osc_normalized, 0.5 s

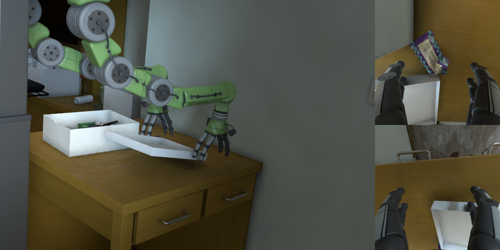R 622 -295 64, 0 11 -99, -100 8 0, 126, tips 19 -74 147, 18 74 146, -18 74 147, -18 -74 147. L 626 13 64, 0 -11 -99, 100 5 0, 126, tips 19 74 146, 18 -74 147, -18 -76 146, -18 74 147. Base. Camera -733 -1308 603, 74 63 -25, 66 -74 11

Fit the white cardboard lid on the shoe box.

[-0.001, 0.001, 0.004, 0.000, 0.000, 0.000, -1.00, 0.000, 0.000, 0.000, 0.000, 0.000, 0.000, 0.000, 0.000, 0.000, 0.000, 0.000, 0.000, -0.002, 0.000, 0.002, 0.000, 0.000, 0.000, -1.00, 0.000, 0.000, 0.000, 0.000, 0.000, 0.000, 0.000, 0.016, 0.004, 0.000, 0.000, 0.000, 0.000, 0.000, 0.000]
